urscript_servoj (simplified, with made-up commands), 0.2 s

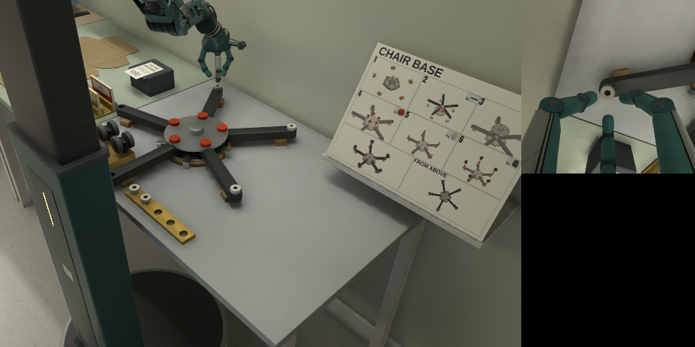R joints -35 36 44 -31 -51 -128, 548 268 880, 0 0 -100, -100 7 0, 37, tips 0 -27 152, 23 14 152, -23 13 152. Torso joints 810. Base. Camera -429 -895 1640, 57 55 -61, 71 -70 4
servoj([-0.6029, 0.6306, 0.7707, -0.5419, -0.8958, -2.2343])
rq_move(191)
set_thumb([0.000, -0.027, 0.152])
set_index([0.023, 0.014, 0.152])
set_middle([-0.023, 0.013, 0.152])
set_torso([0.810])
set_base([0.000, 0.000, 0.0000])

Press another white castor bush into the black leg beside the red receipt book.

servoj([-0.6031, 0.6243, 0.7843, -0.5397, -0.9012, -2.2381])
rq_move(192)
set_index([0.024, 0.014, 0.152])
set_middle([-0.023, 0.014, 0.152])
set_base([-0.003, 0.000, -0.0133])
